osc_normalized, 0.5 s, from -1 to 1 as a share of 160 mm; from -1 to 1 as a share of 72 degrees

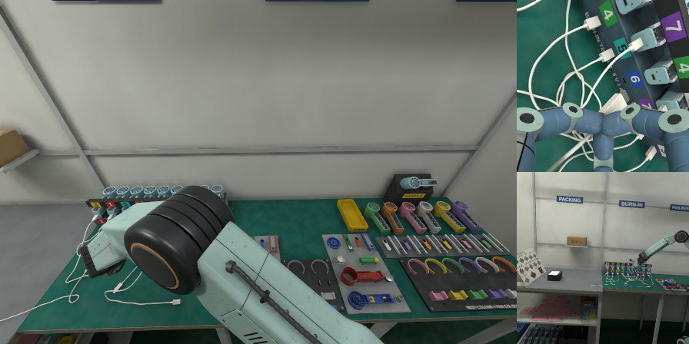R 612 306 126, 67 -22 -71, 5 -94 34, 0, tips 0 -9 133, 5 3 131, -8 5 133. Base. Camera 50 169 731, 71 -38 -59, -47 -88 0

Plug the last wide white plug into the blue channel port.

[0.342, -0.266, -0.496, 0.020, 0.014, -0.050, 1.00, 0.000, 0.000, 0.000, 0.000, 0.000, 0.000, 0.000, 0.000, 0.000, 0.000, 0.000, 0.000]
